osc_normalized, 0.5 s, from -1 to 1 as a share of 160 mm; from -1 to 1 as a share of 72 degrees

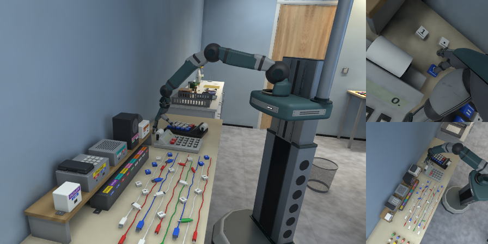R 529 -352 862, -42 33 -85, 67 -52 -53, 96, tips 20 -13 123, 26 140 102, 5 116 123. Base. Camera 846 963 1373, -29 -90 -32, -96 29 5

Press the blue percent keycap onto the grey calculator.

[-0.078, -0.049, -0.002, 0.001, -0.004, -0.019, -1.00, 0.000, 0.000, 0.000, 0.000, 0.000, 0.000, 0.011, -0.052, 0.027, 0.000, 0.000, 0.000]
